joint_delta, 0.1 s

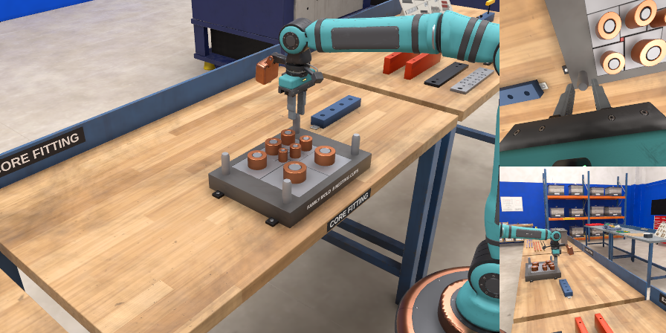R joints -10 2 97 0 81 11, 667 111 968, 0 0 -100, 2 100 0, 32. Camera -150 1231 1619, 57 -64 -51, -75 -66 -2

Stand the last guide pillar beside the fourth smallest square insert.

R499499440500562501540
